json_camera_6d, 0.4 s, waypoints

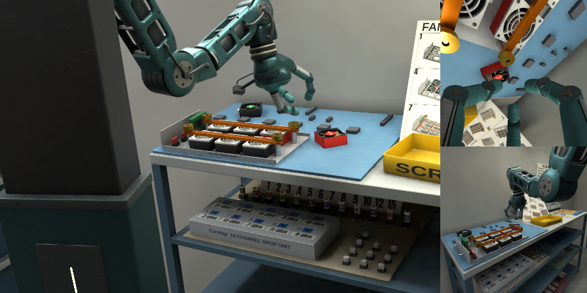R 182 -107 1500, 55 55 62, 29 -83 48, 36, tips 0 -27 153, 23 13 152, -23 13 152. Base. Camera 1444, -11 -93 -35
{"arm": {"position": [0.182, -0.107, 1.500], "rotation": [-0.780, 0.081, 0.620, 0.292, -0.830, 0.475], "gripper": 0.036, "thumb": [0.000, -0.027, 0.153], "index": [0.023, 0.013, 0.152], "middle": [-0.023, 0.013, 0.152]}, "base": [0.000, 0.000, 0.000]}

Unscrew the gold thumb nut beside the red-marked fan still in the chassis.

{"arm": {"position": [0.178, -0.111, 1.507], "rotation": [-0.916, 0.399, 0.041, -0.178, -0.496, 0.850], "gripper": 0.037, "thumb": [0.000, -0.027, 0.152], "index": [0.023, 0.013, 0.152], "middle": [-0.023, 0.014, 0.152]}, "base": [0.000, 0.000, 0.000]}
